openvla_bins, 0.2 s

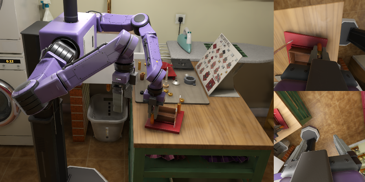R -47 35 1065, -4 88 48, -31 44 -84, 94. L 75 114 1444, -5 88 48, -97 -16 20, 17. Base. Camera 851, 4 -88 -48

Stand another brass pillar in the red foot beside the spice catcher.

128 128 128 128 128 128 255 128 129 129 128 128 128 36 128 128 128
